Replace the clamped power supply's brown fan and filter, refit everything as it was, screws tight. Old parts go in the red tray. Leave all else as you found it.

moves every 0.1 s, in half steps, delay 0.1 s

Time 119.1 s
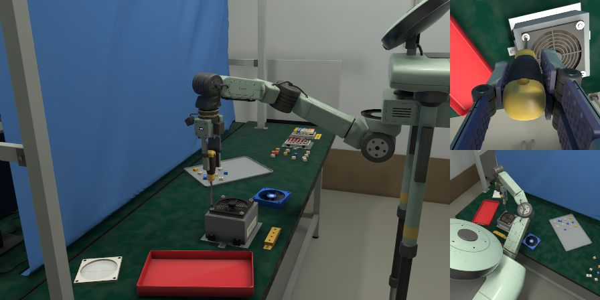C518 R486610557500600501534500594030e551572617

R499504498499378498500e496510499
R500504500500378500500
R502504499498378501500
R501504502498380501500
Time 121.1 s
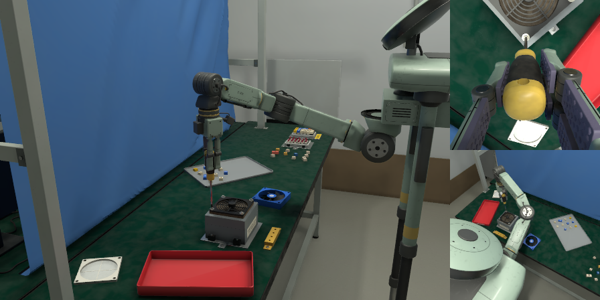C518 R486610558500600500547500412030e547580616

R498502501
R498498501
R500492500498508501500
R502490499498548501500
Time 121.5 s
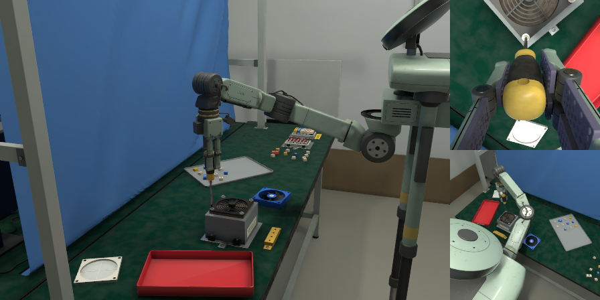C518 R486610558501600500547500412030e547580616

R502494499498592501500
R501498502500616500500
R500500500500620500500
R502500499500620500500
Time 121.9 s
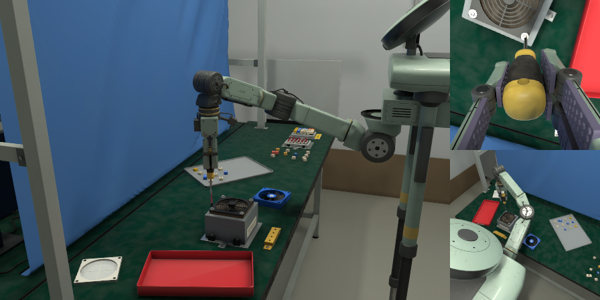C518 R486609558500600500481500402030e548577617

R502500499500618500500
R502498499500620500500
R501498497500620500500
R499500498500620500500
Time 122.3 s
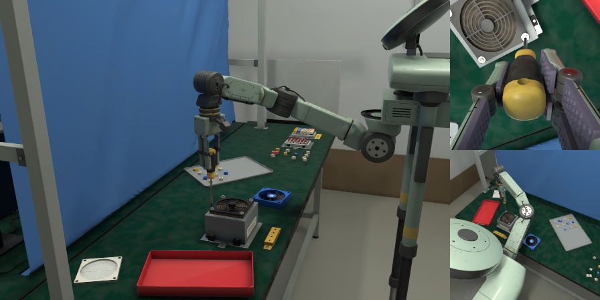C518 R487609558500600500412500453030e550574617

R499500498498618501500
R499500498498622501500
R499498498500620500500
R499498498500618500500
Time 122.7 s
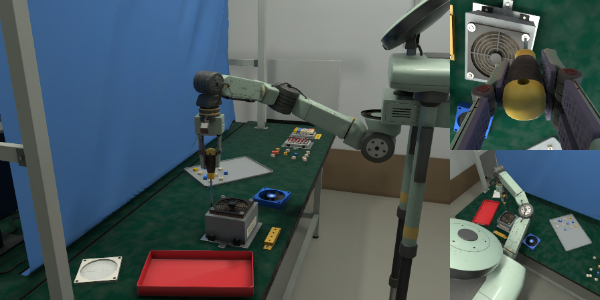C518 R487609558500600500408500539030e551571616

R499500498500618500500
R500500500500618500500
R498500501500620500500
R498498501500620500500e501496497
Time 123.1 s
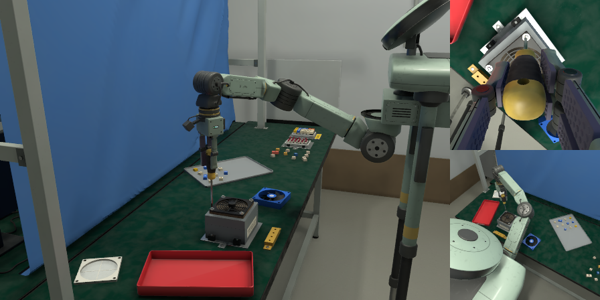C518 R486609557500600500471500596030e553567616

R498498501500620500500
R498500501500618500500
R500498500500622500500e498504501
R500498500500618500500
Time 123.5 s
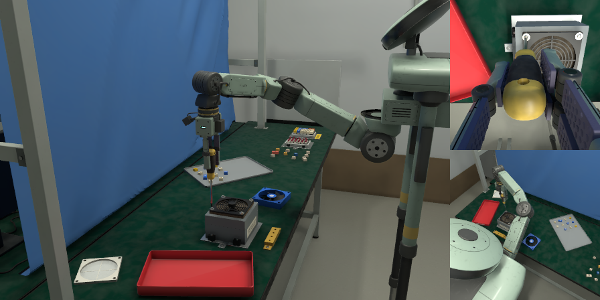C518 R486609557500600500556500583030e553567615

R499502503500614500500
R499506503500572500500
R500510500500518500500
R500510500500456500500
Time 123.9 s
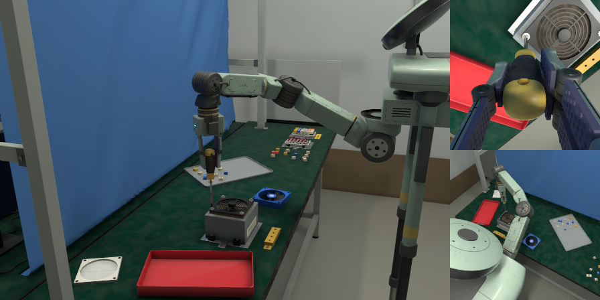C518 R486610558500600500594500533030e553566615

R501504497500406500500
R499504498498382501500
R499504498498380501500
R500504500498380501500
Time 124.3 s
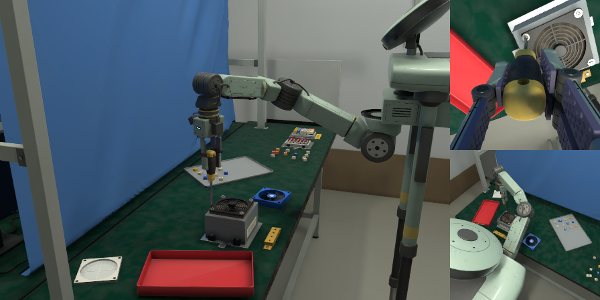C518 R486610557500600500554500584030e551570616

R502504499500378500500
R500504500500378500500
R500504500500378500500
R500504500498380501500
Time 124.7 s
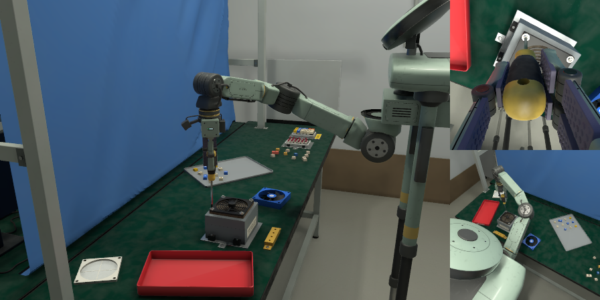C518 R487610557500600501468499595030e550573616

R500504500498380501500
R500504500498378501500
R500504500500378500500
R500504500500380500500
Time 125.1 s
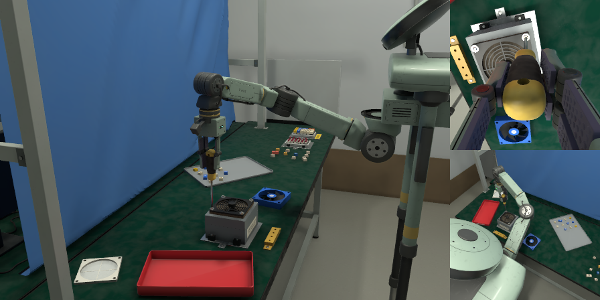C518 R487610558500600500407500536030e549576617

R499504503498378501500
R499504503497378499500
R498504501499380498500
R498504501500380500500
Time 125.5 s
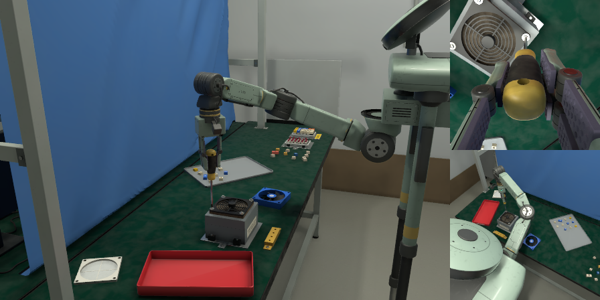C518 R487610558500600500414500450030e548579617

R498504501498380501500e499504503
R498504501498376501500e503492503
R498504501500376500500
R497504499500378500500
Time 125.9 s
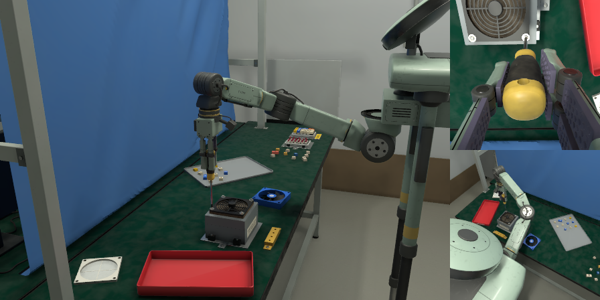C518 R487610558500600500485500401030e548578617

R496504499500388500500
R498504501499426498500
hold
R500504500498494501500
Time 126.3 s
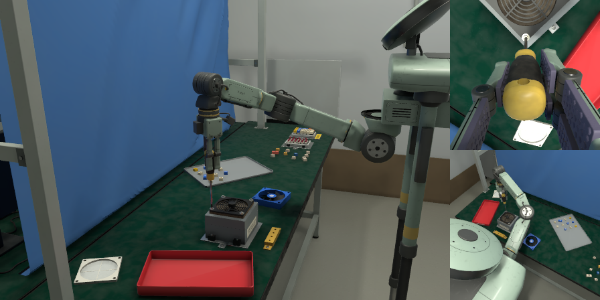C518 R486610558500600500547500412030e548580616

hold
hold
R497496499
R498490501500504500500
